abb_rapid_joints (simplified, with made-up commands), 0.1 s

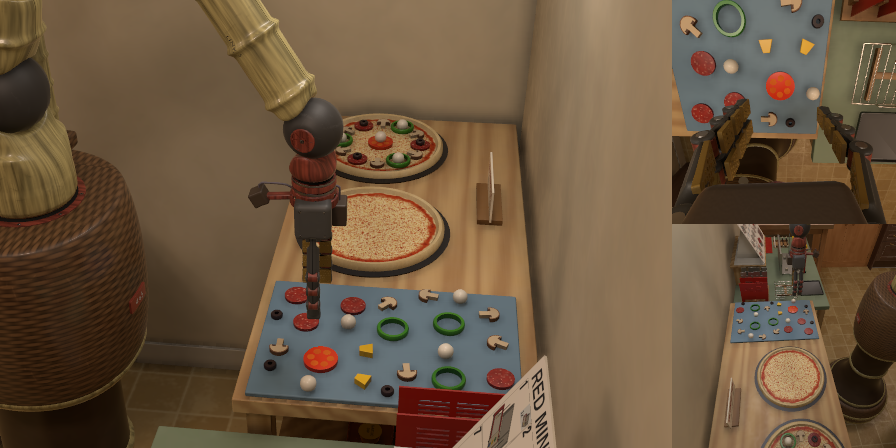R joints 8 13 32 100 -1 35 -18, 540 -72 161, 0 -1 -100, 18 -98 1, 78. Torso joints 335. Base. Camera 827 -1168 1042, -19 81 -56, 97 22 0
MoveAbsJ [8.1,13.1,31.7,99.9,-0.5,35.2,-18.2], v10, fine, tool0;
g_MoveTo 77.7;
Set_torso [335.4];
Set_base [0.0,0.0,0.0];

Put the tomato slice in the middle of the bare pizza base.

MoveAbsJ [7.3,17.5,34.2,98.1,-0.4,29.8,-22.0], v300, fine, tool0;
g_MoveTo 65.2;
